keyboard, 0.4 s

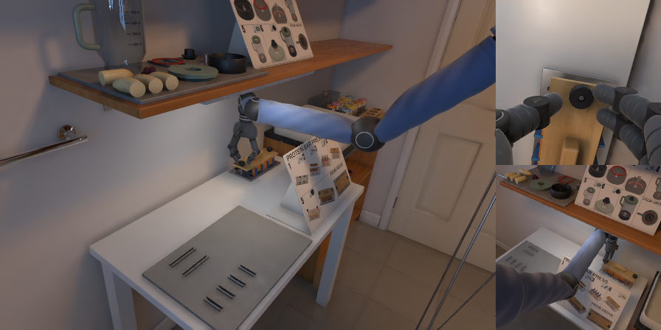R 20 638 1299, -1 100 1, -86 -1 51, 36, tips 0 -29 176, 15 26 177, -15 33 178. Base. Camera 732, 3 46 89, 100 -6 0

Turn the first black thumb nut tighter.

> a26 r34 s45 i3 j7 z24 thumb 0 -3 0 index 0 3 1 middle 0 1 0 B 0 0 0.1
